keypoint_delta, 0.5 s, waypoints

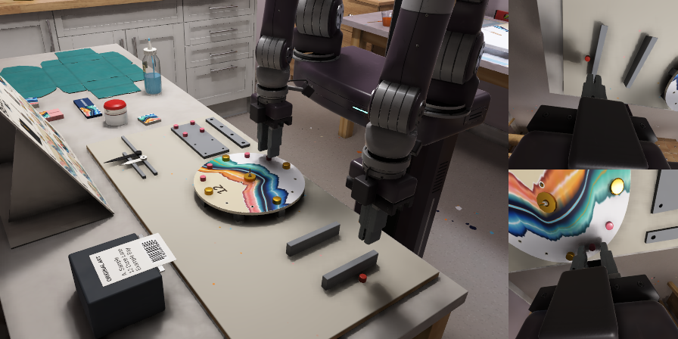R 47 495 921, -1 100 -1, -56 0 83, 27. L 204 467 584, -1 100 -1, -57 0 83, 3. Base. Camera 562, 1 51 86, 100 -3 0

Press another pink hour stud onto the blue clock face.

R361500638500499502500499502 L500500500497500504502500497 B500500500
